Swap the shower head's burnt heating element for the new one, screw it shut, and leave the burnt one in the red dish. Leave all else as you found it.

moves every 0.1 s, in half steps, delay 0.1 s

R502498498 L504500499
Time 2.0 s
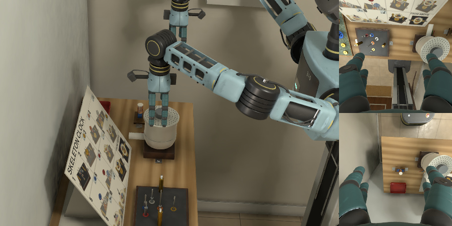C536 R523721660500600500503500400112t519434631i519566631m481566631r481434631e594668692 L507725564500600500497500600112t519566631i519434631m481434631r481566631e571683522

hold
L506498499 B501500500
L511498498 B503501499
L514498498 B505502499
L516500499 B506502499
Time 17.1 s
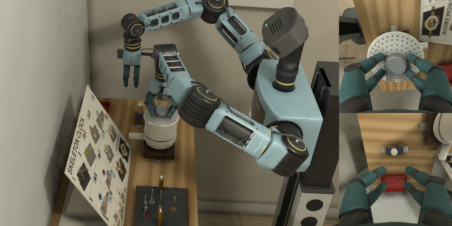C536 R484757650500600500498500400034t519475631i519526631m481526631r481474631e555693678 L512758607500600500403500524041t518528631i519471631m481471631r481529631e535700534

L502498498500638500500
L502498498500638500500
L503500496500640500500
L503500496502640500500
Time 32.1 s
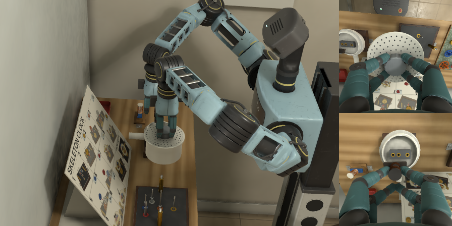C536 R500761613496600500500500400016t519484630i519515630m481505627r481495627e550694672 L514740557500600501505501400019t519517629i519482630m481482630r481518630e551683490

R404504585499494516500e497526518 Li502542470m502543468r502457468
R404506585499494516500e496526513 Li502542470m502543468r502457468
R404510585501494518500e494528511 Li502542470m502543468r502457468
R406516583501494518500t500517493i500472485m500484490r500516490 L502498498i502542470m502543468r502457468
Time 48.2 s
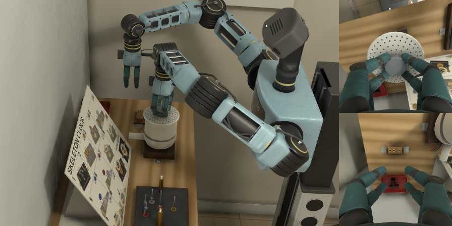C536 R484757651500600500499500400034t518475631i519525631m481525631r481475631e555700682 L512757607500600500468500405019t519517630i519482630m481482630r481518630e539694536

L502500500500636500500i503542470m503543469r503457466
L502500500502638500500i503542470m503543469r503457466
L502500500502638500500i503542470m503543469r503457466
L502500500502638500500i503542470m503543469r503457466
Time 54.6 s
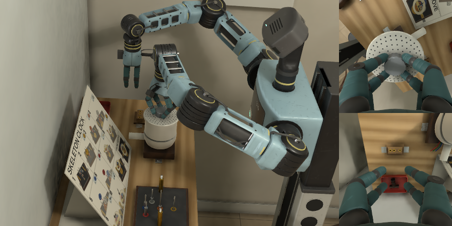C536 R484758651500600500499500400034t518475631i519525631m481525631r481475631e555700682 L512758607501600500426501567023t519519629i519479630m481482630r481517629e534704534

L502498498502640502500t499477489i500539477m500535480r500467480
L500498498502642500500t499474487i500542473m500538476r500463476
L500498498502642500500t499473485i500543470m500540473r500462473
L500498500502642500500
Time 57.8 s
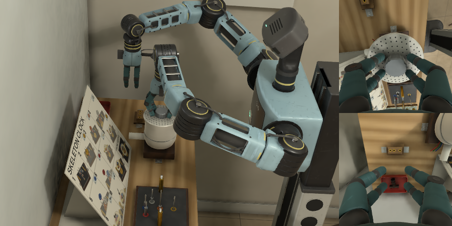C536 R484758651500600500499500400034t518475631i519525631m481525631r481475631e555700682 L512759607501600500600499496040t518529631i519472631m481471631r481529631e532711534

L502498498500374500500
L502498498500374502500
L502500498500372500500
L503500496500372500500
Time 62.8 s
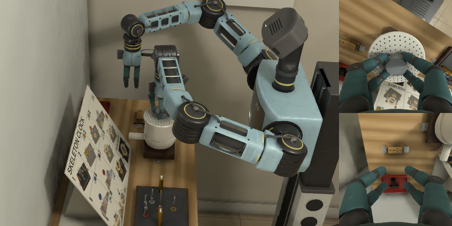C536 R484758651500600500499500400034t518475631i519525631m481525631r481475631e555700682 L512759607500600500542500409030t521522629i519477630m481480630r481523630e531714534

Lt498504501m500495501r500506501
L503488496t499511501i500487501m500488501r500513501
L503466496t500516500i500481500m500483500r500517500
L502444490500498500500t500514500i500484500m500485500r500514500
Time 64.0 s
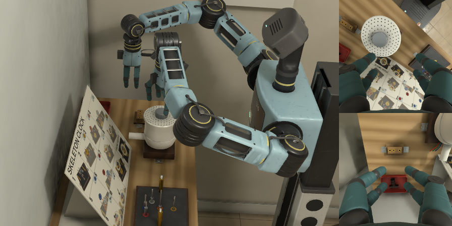C536 R484757650500600500499500400034t518475631i519525631m481525631r481475631e555700682 L512738590500600501561501420074t519545631i519455631m481454631r481545631e532705519

hold
hold
hold
hold
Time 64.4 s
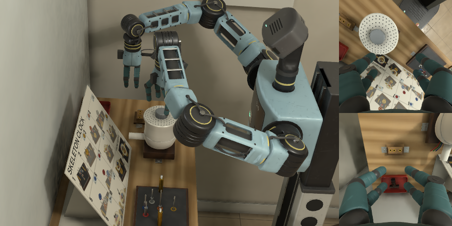C536 R484758651500600500499500400034t518475631i519525631m481525631r481475631e555700682 L511738590501600500561500421074t519545631i519455631m481454631r481545631e532705519

hold
hold
hold
hold
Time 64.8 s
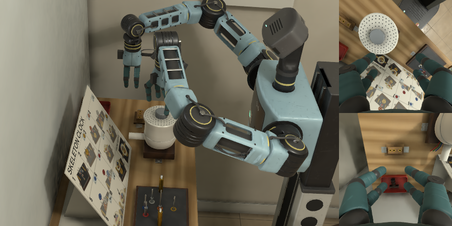C536 R484758651500600500499500400034t518475631i519525631m481525631r481475631e555700682 L511738590501600500561500421074t519545631i519455631m481454631r481545631e532705519

hold
hold
hold
hold
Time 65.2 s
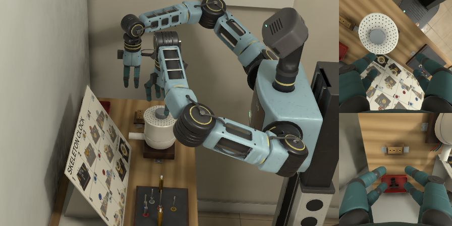C536 R484758651500600500499500400034t518475631i519525631m481525631r481475631e555700682 L511738590501600500561500421074t519545631i519455631m481454631r481545631e532705519

done
